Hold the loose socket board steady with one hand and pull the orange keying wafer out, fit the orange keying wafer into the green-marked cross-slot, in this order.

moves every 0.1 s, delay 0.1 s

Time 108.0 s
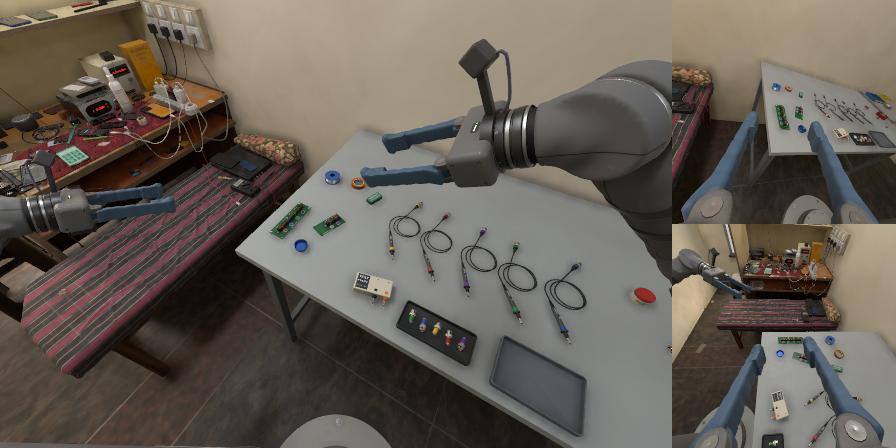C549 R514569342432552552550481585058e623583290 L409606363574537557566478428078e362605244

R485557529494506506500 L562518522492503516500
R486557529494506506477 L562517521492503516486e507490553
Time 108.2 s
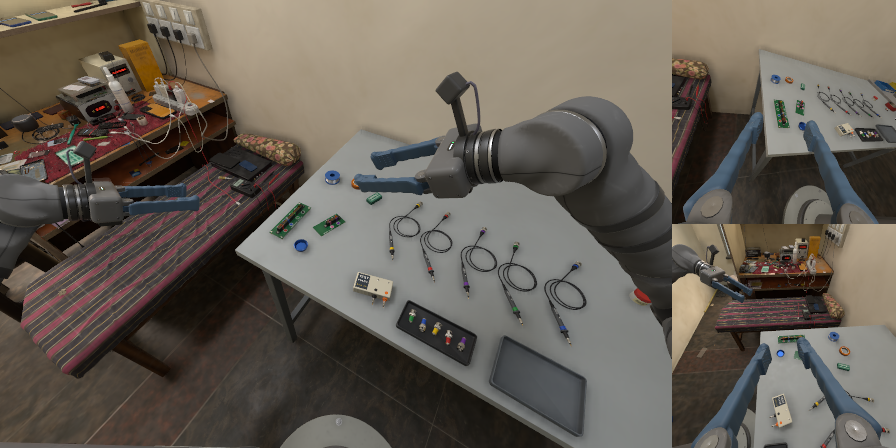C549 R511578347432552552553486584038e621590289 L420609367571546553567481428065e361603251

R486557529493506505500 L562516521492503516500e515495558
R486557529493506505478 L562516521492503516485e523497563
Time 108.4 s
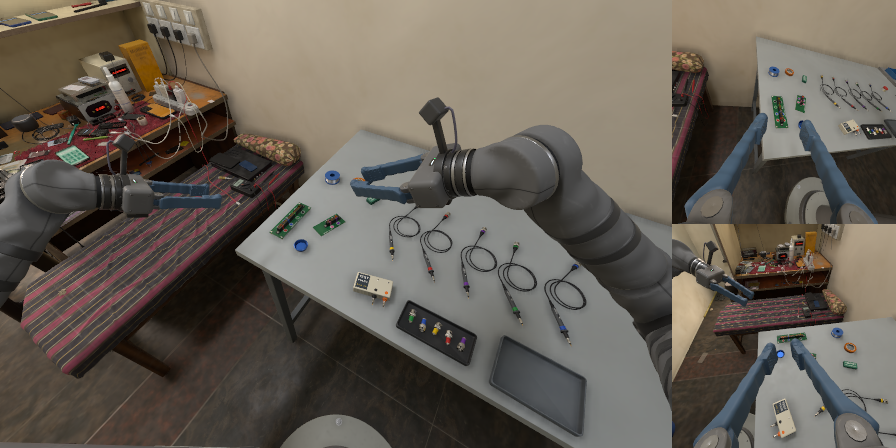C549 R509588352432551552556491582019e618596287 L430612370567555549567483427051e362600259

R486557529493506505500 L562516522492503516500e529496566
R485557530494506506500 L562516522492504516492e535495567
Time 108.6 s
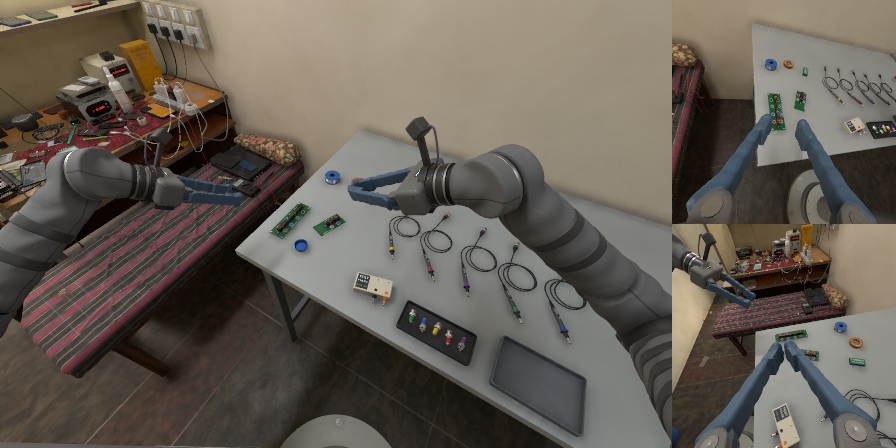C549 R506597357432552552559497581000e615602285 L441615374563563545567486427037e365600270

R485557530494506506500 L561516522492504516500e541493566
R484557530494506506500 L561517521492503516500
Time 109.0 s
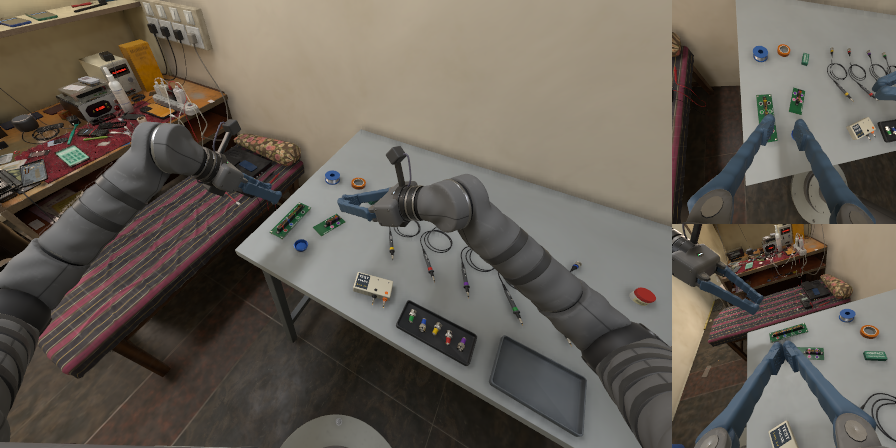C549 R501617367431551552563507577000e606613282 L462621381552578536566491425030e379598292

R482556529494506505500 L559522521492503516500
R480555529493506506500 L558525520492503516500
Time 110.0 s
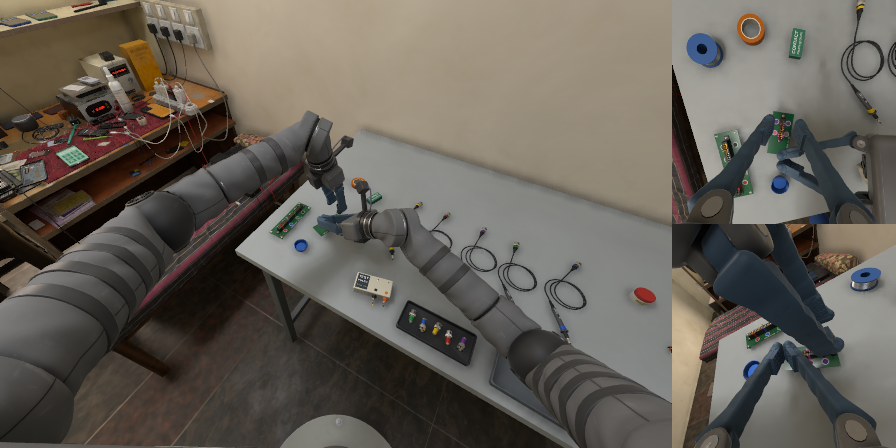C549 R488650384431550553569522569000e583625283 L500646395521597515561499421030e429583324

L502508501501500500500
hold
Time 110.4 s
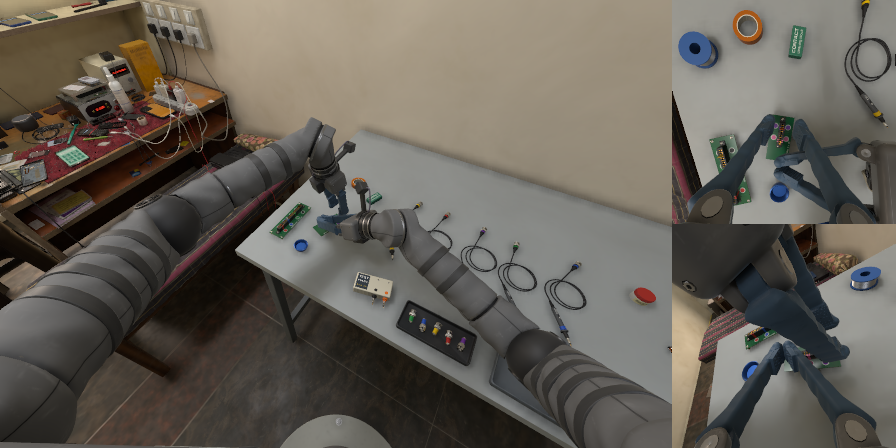C549 R488651384432550553569523568000e582626283 L501649395520597516561500420030e431585323

hold
hold
hold
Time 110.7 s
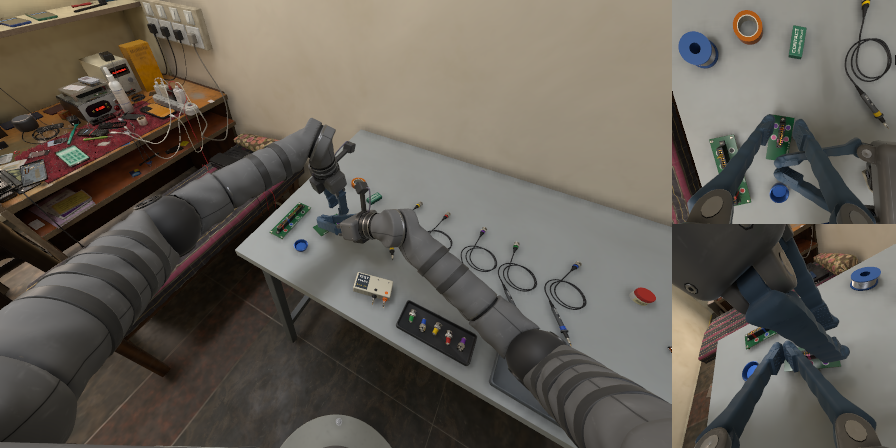C549 R487651384432550553569523568000e582626283 L501649395520597516561500421030e431585323

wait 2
R500507500 L500503500500500500494
R500514500 L500507501500500500487
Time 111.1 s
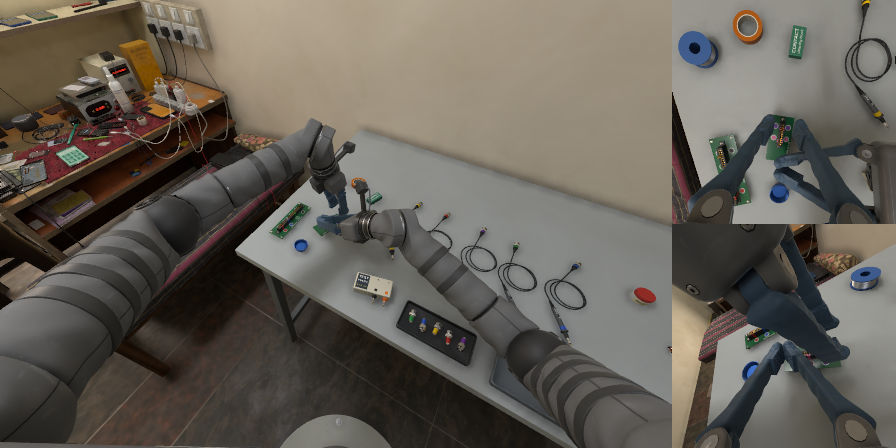C549 R487651384432550553569523568000e582626283 L501649395521597516561500421030e431585323

R500518500 L500510501
R500516500 L500511500
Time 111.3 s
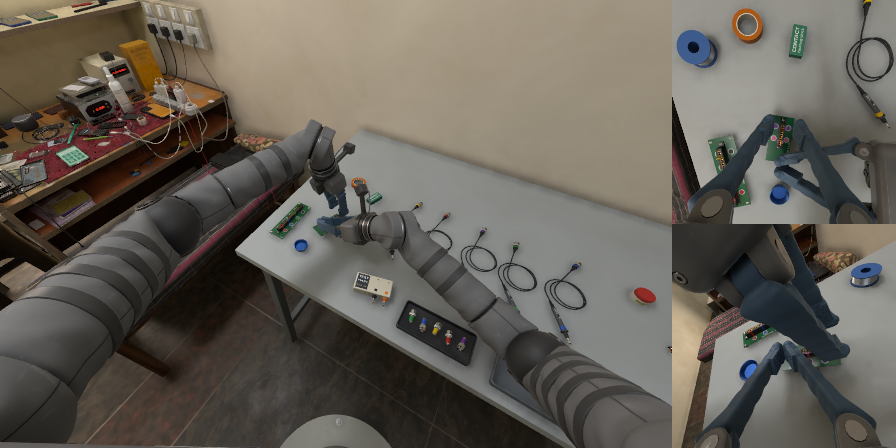C549 R487653384432550553569523568000e582626283 L501651395521597516561500421030e431585323

R500514500 L500511500
R500512500 L500511500
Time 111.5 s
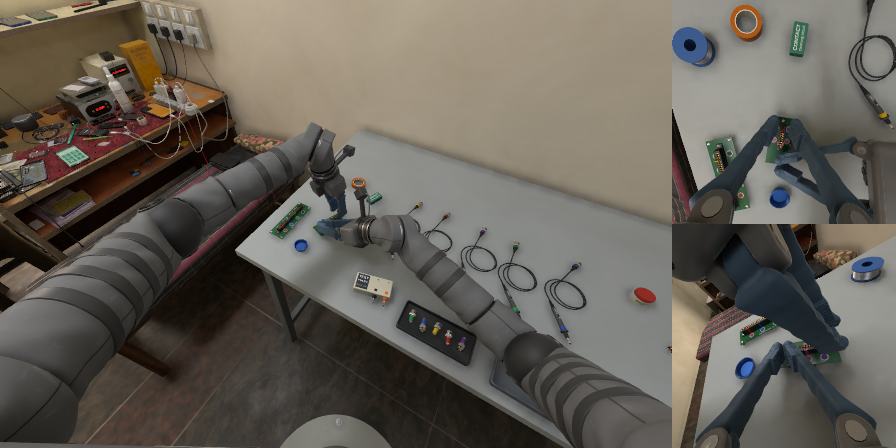C549 R488656384432550553569523568000e581627282 L501652395521597516561500421017e432586323

R501512499 L500509500
R501514498 L500506500
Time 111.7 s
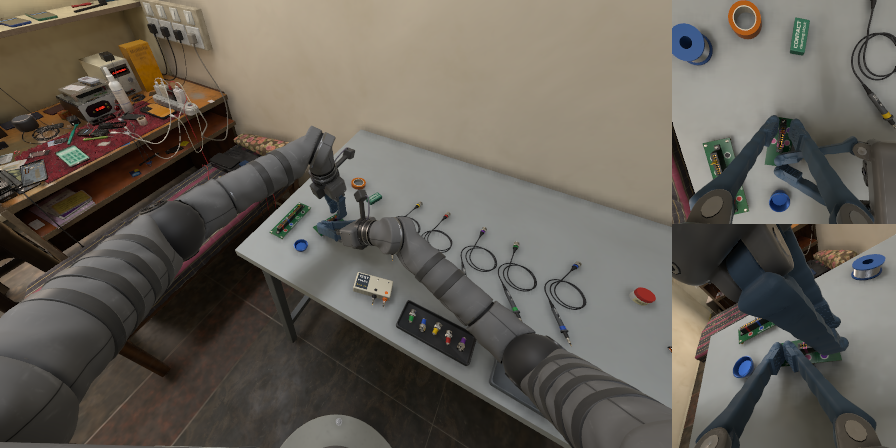C549 R487657384431550553569522569000e581627282 L501654395520597516561500421017e432587323

R501515498 L500504501
hold
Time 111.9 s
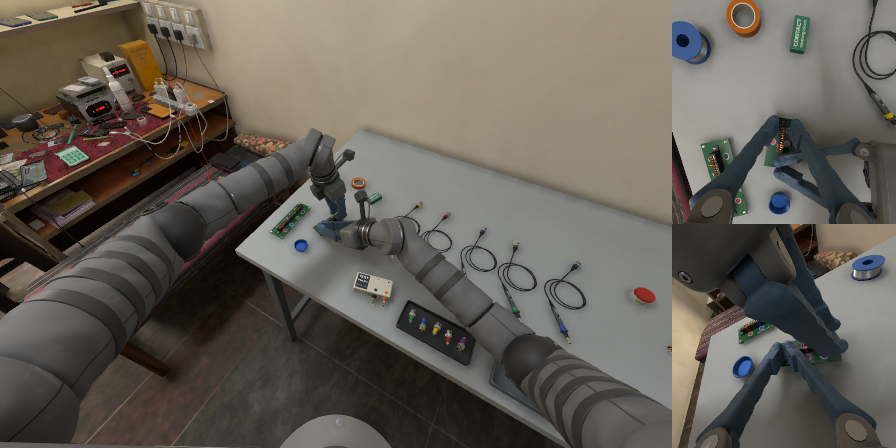C549 R487657385431549554569522569000e581627282 L501655395521597516561500421017e432588323

hold
hold
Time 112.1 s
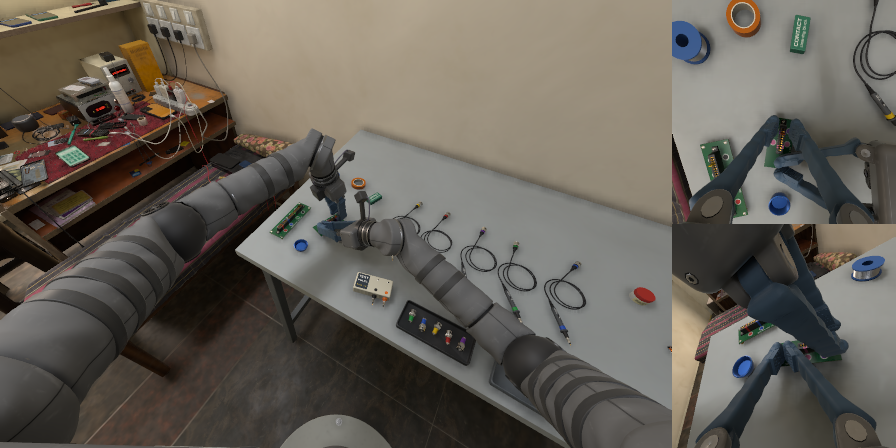C549 R487657385431548554569522569000e581627282 L501655395521597516561500421017e433588323

hold
hold
hold
L500501501
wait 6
L500501501500500500483
hold
hold
hold
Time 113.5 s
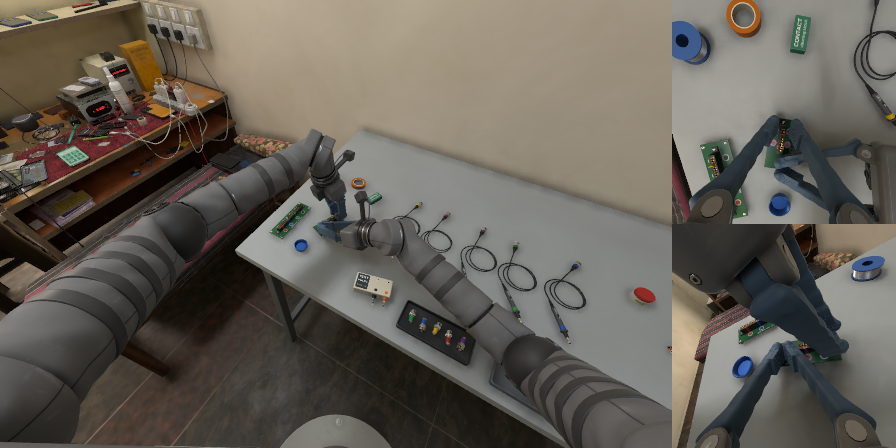C549 R487657385431548554569522569000e581627282 L501656396521597516561500421017e433588323

hold
hold
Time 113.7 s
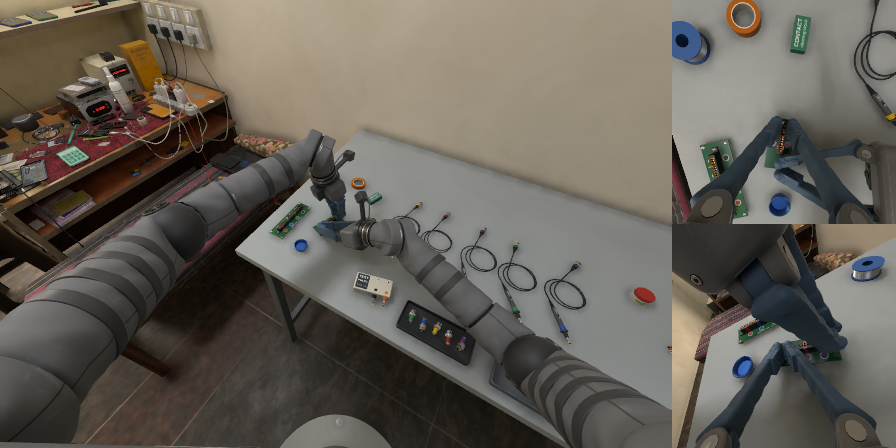C549 R487657385431548554569522569000e581627282 L501656396521597516561500421006e433588323

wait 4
L500499500
L500497500
L500495500
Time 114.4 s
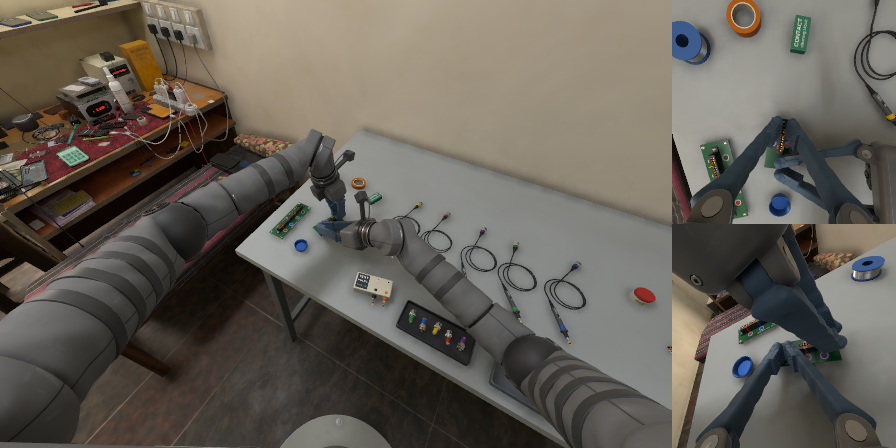C549 R487657385431548554569522569000e581627282 L501656396521597516561500420006e433588323

L500492500
L500489500
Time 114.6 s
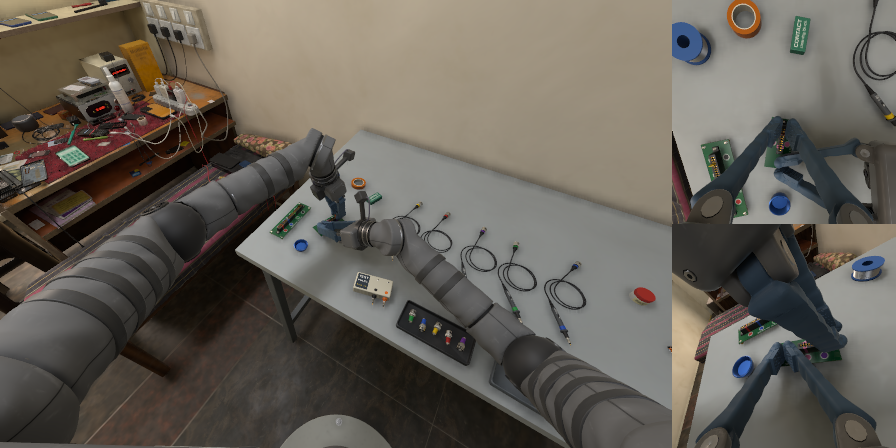C549 R487657385431548554569522569000e581627282 L501655395521597516561500420006e433588323

L499487501
L500490501
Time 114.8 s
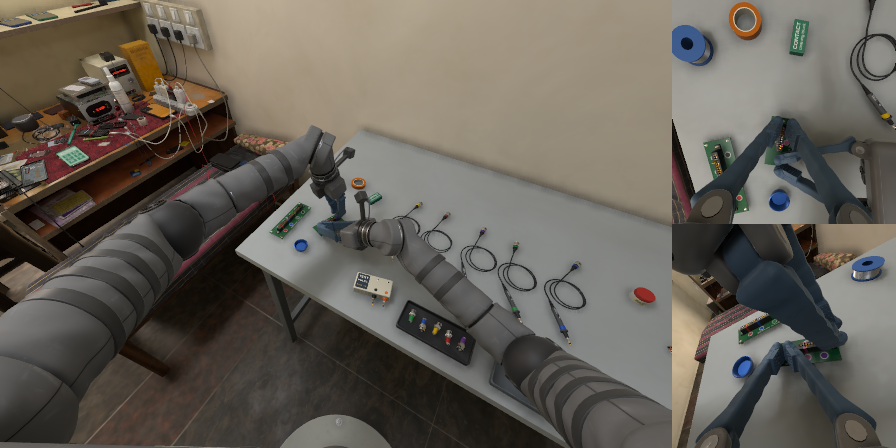C549 R487657385431548554569522569000e581627282 L501653395521597516561500421006e432587323

hold
L500499500
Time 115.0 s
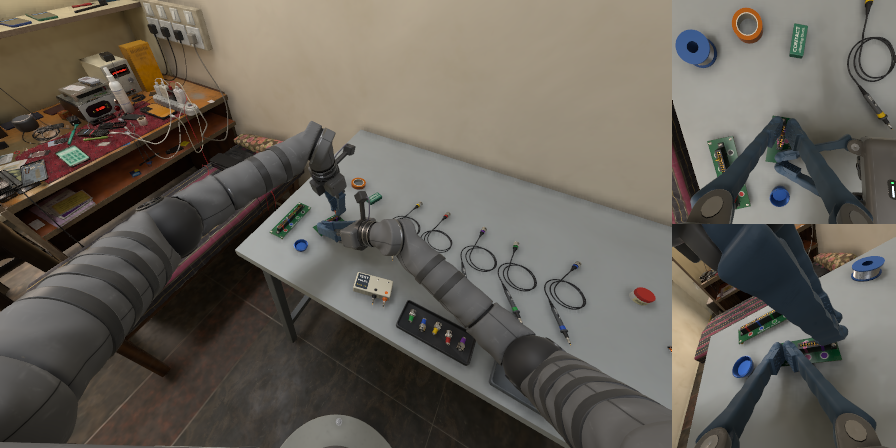C549 R487657385431548554569522569000e581627282 L501651396521597516561500421006e432586323

hold
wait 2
R501506499e497501499 L491498502500497500500
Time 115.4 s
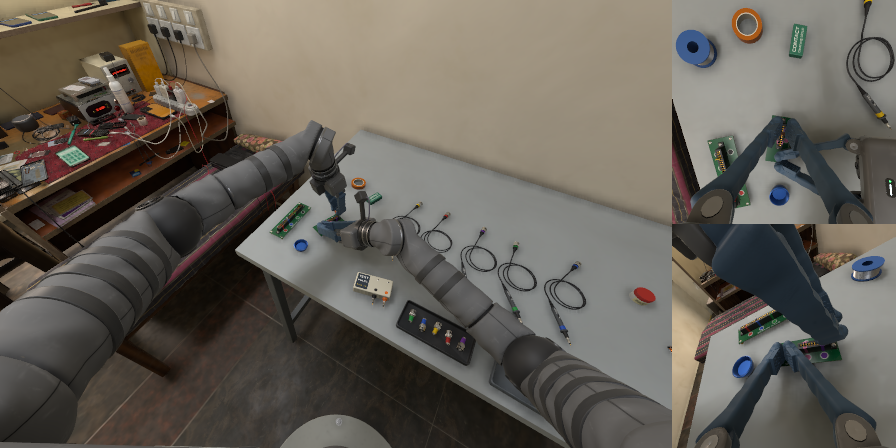C549 R487657385431548554569522569000e581627282 L501650395521597516561500421006e431585324

R501496500 L480495504500494500500
R504488499 L465494506500490500500
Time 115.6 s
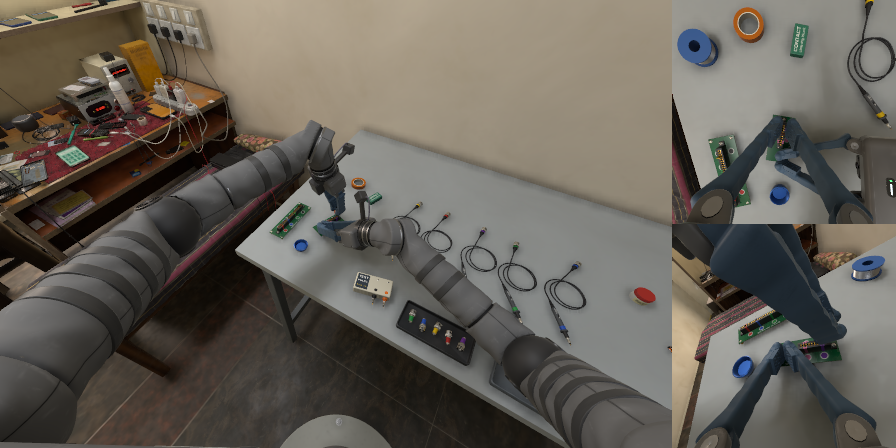C549 R487657385431549554569522569000e581627282 L500650396520597516562500422006e431585323

R509479496 L456493507500487500500
R519473492 L450496508500484500500e464495496
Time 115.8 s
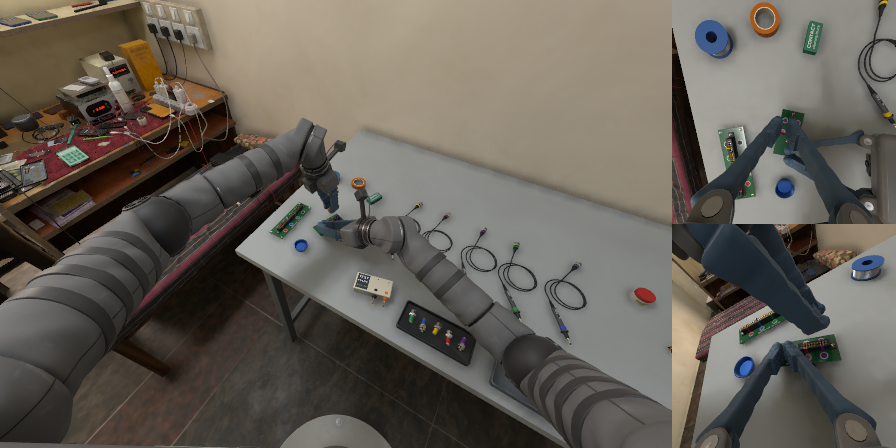C549 R488656384432550553569522568000e581627282 L496649396520597517565500424006e427585323

R527472488500500500521 L448499508499483500500
R535474484 L449503507499484500500
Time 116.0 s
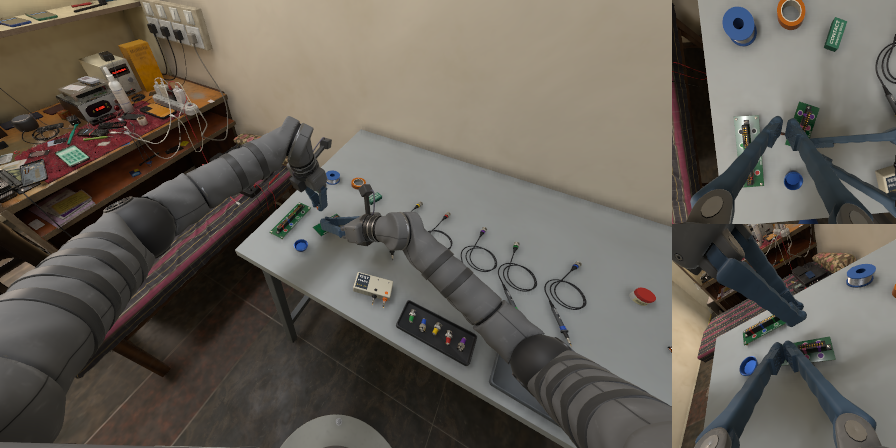C549 R491650383432550553570522568000e584626281 L485648398518596520573500432006e421585322

R538476483500500500540 L453507507500485500500
R539480482500499500540 L463510505500488501500
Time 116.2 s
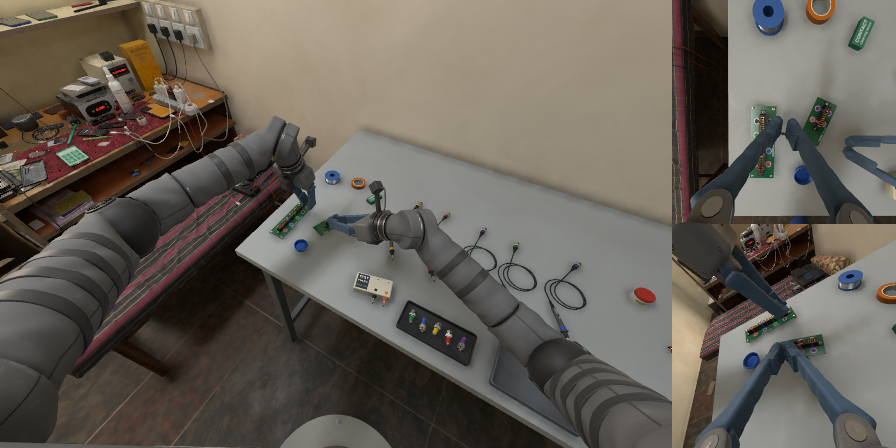C549 R496647381432550554570522568000e590625279 L479648399516597520578500438006e415584321

R537482483500499500540 L476511504500492501500
R531487486500499500534 L488509502
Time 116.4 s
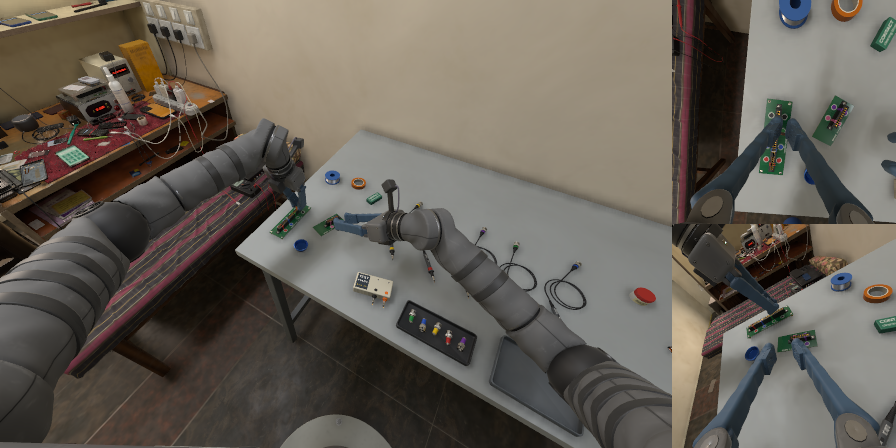C549 R502643378432550554570522568026e596624277 L472650400515597521583500444006e411585320

R522491490 L494506501500498500500
R512495495
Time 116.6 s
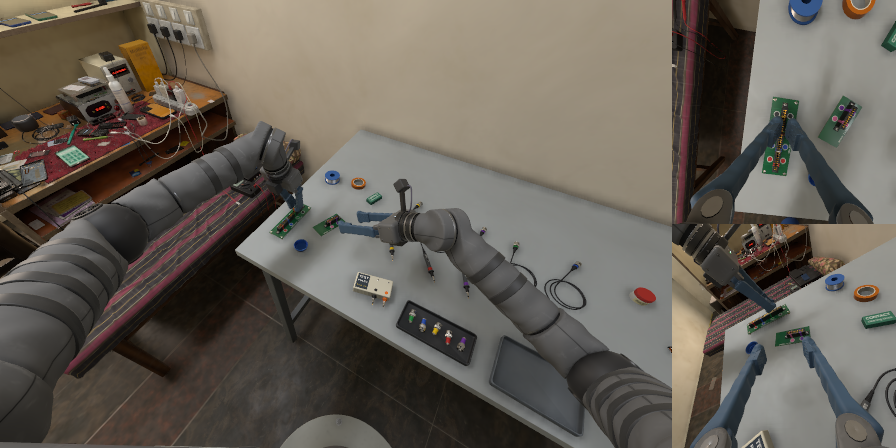C549 R509640374432550553570522568060e602622274 L469652401513597522585500447006e411585319

R505497498 L499502500
hold
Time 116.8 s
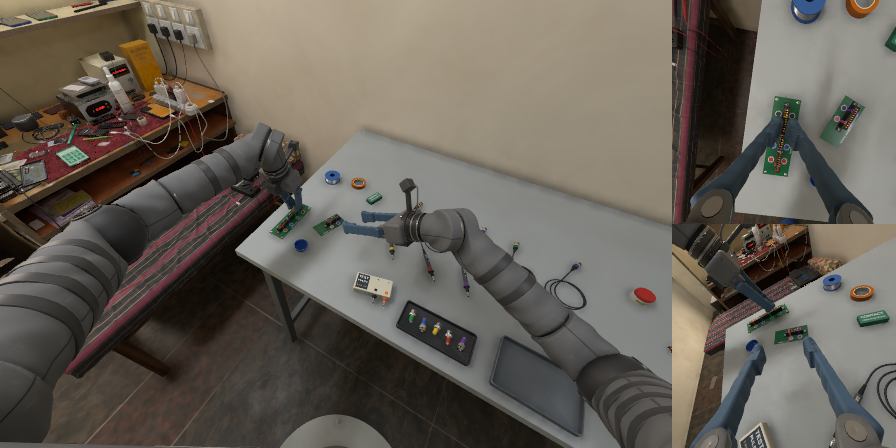C549 R511639374432550553569522568060e604621273 L468652401513597522585500447006e410586319

hold
hold
hold
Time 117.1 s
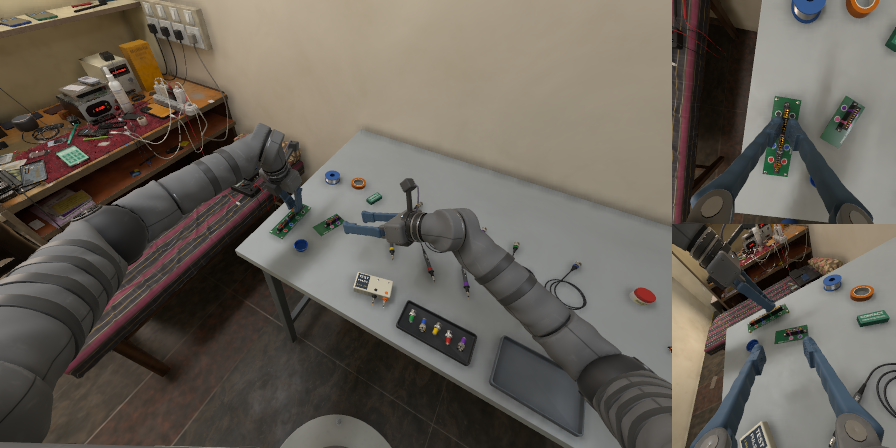C549 R511639373432550553569522569060e604621272 L468653401513597522585500447006e410586319

hold
hold
L500499499
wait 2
L500500500
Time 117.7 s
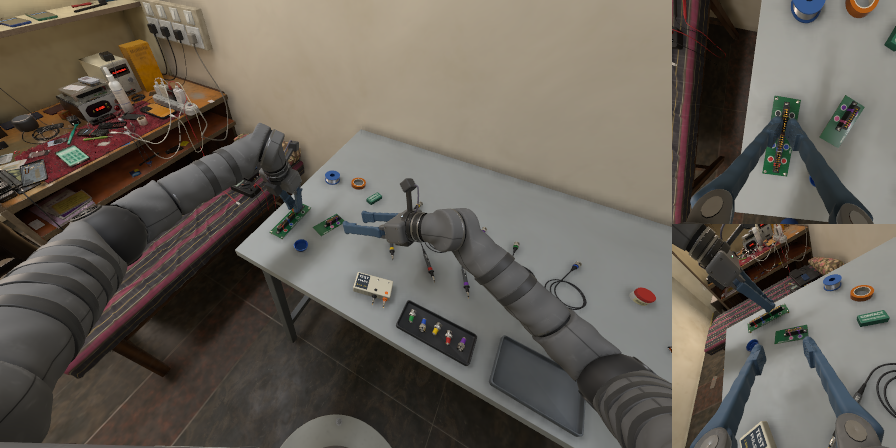C549 R511639373432550553569522569060e604621273 L468653400513597522585500447006e410586319

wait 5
L500501500501500499500
L500502500
L500503500501500498500
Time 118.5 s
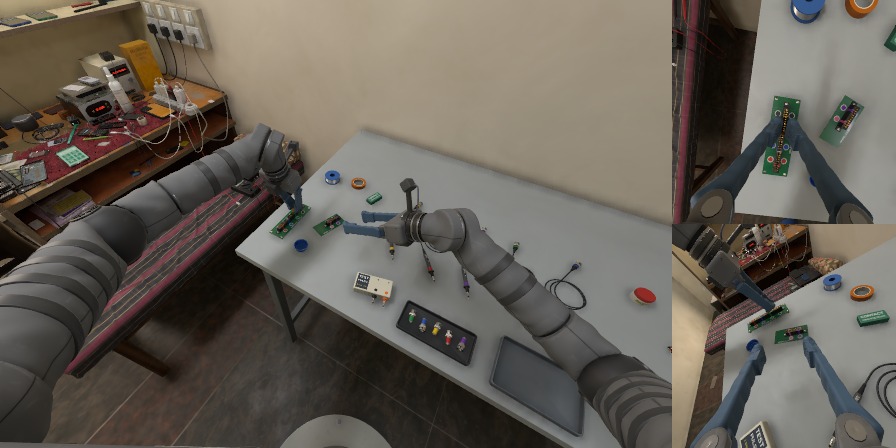C549 R511639373432550553569522569060e604621273 L468653400514597522585500447006e410586319

L501503500
L501505500
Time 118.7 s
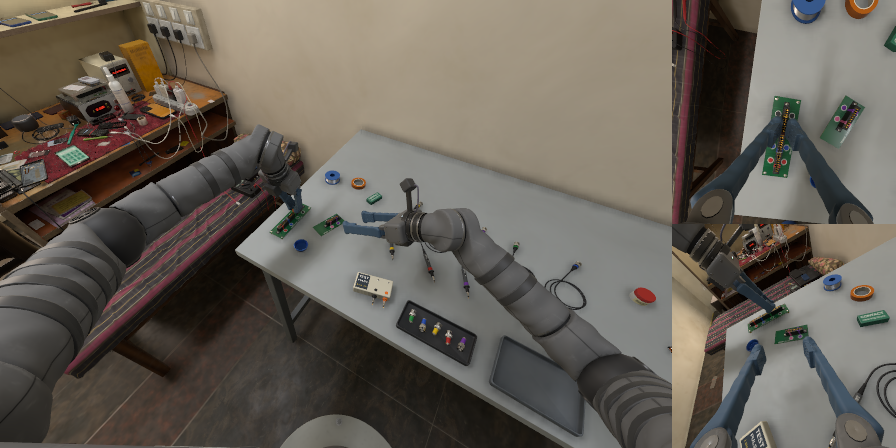C549 R511639373432550553569522569060e604621273 L468653400515596523585499447006e409587318

L500506500
hold
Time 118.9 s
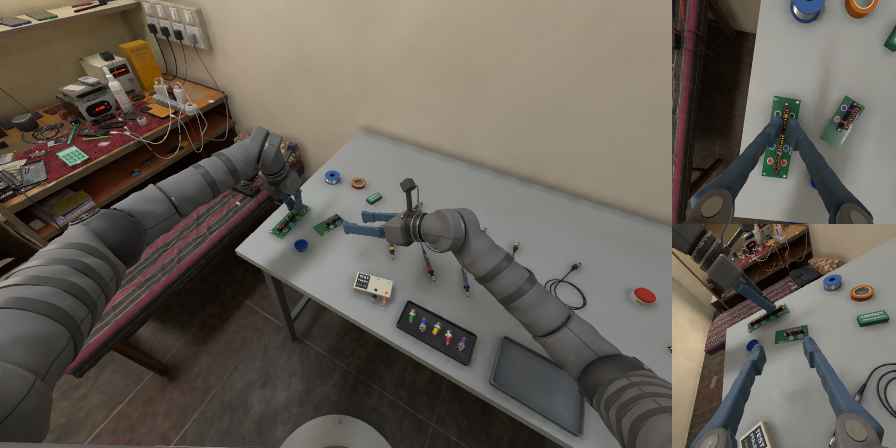C549 R511639373432550553569522569060e605621273 L468654400515596523585499447006e409587318

hold
hold
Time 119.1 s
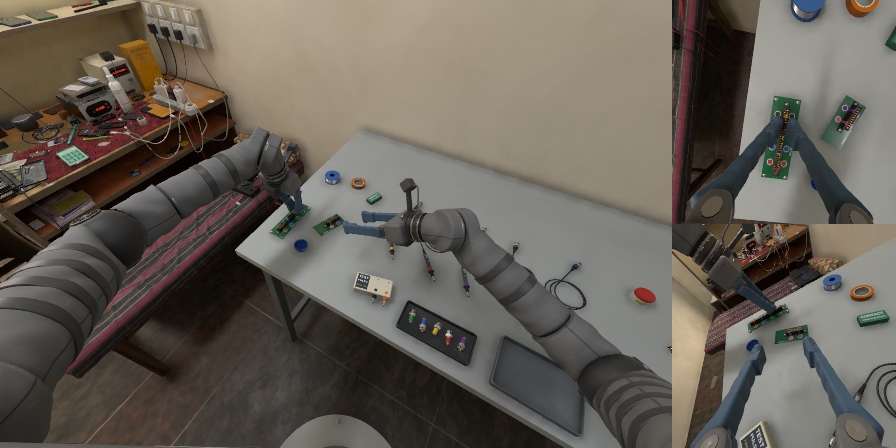C549 R511639373432550553569522569060e604621273 L468654400515596523585499447006e409587318

L500502500
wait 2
L500502500
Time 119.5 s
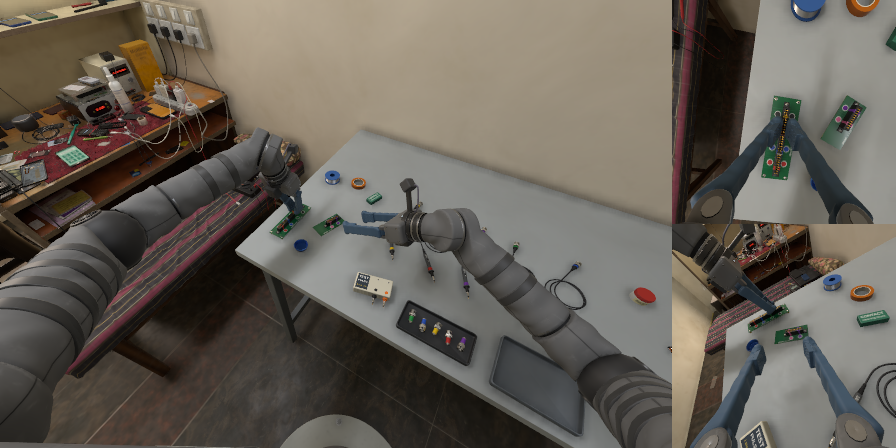C549 R511639373432550553569522569060e604621273 L468655400515596523585499447006e409588318

L500503500
L500505500
L500506499
L500507499
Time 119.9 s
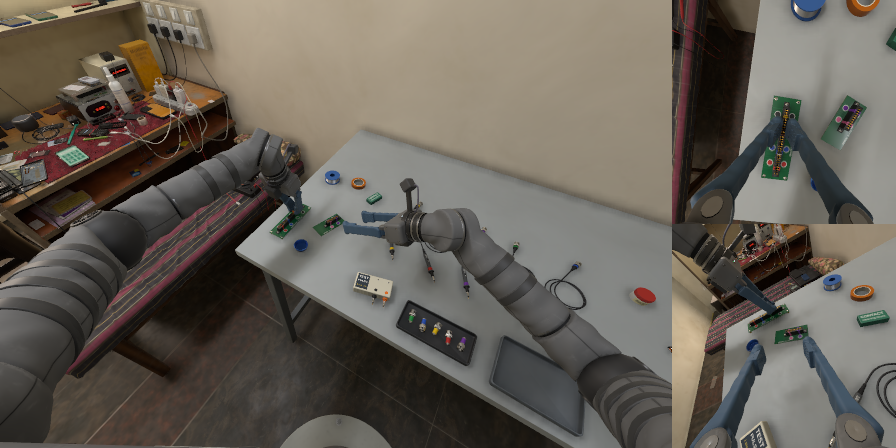C549 R511639373432550553569522569060e604621273 L468655400515596523585499447006e410588318

hold
hold
